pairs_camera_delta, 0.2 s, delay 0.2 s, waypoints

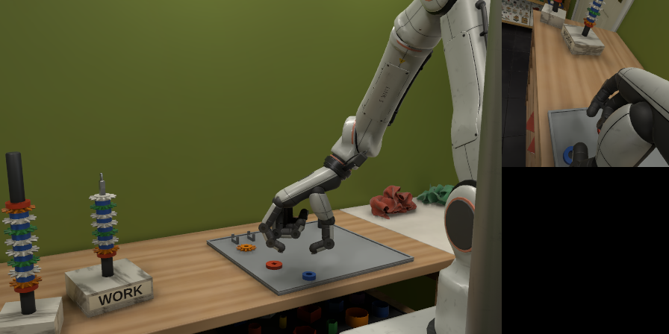R 100 186 1073, -3 100 -1, -99 -3 11, 30, tips 23 31 156, 23 102 158, 9 62 105, -14 57 94, -31 55 84. Base. Camera 448, -1 -98 -19

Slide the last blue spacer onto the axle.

position x=+28 y=+39 z=+8 rotation rx=-0.3 ry=+0.5 rz=-1.0 grip=-1 thumb thumb_x=+0 thumb_y=+1 thumb_z=+0 index index_x=+0 index_y=+0 index_z=+0 middle middle_x=+0 middle_y=+0 middle_z=+0 ring ring_x=+0 ring_y=+0 ring_z=+0 little little_x=+0 little_y=+0 little_z=+0 | base forward=-1 left=+1 turn_left=+0.0
